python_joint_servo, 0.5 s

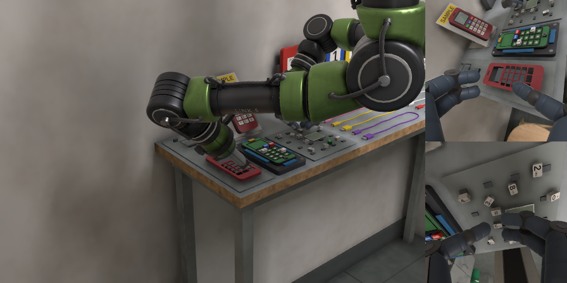R joints -14 1 83 43 -76 112, 426 -42 29, -17 6 -98, -20 -98 -3, 12, tips 0 -15 129, 12 14 131, -12 14 131. L joints 33 -11 94 32 -110 -45, 396 221 84, 55 -66 -52, -80 -24 -54, 40, tips 0 29 130, 12 -28 131, -12 -28 131. Torso joints 775. Base. Camera -349 811 534, 72 -54 -42, -61 -79 -3
right.servo_j([-0.253, 0.014, 1.456, 0.743, -1.322, 1.954])
right.gripper.move(0.012)
right.move_thumb(0.000, -0.015, 0.129)
right.move_index(0.012, 0.014, 0.131)
right.move_middle(-0.012, 0.014, 0.131)
left.servo_j([0.581, -0.197, 1.643, 0.558, -1.925, -0.791])
left.gripper.move(0.040)
left.move_thumb(0.000, 0.029, 0.130)
left.move_index(0.012, -0.028, 0.131)
left.move_middle(-0.012, -0.028, 0.131)
torso.move(0.775)
base.move(0.000, 0.000, 0.000)

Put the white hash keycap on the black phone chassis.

right.servo_j([-0.256, 0.030, 1.387, 0.749, -1.296, 1.896])
right.gripper.move(0.013)
right.move_thumb(0.000, -0.016, 0.130)
left.move_thumb(0.000, 0.030, 0.130)
